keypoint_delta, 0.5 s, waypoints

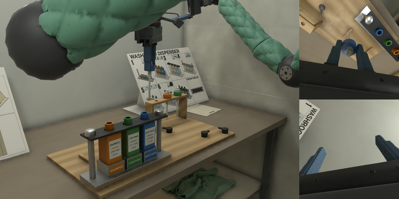R 101 -23 1393, -96 25 -9, -19 -88 -43, 110. L 1 160 934, -1 100 1, -30 1 -95, 32. Base. Camera 444, 0 28 96, 100 0 0

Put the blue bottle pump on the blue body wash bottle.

R499500500 L486487412540500513463500485 B500500500
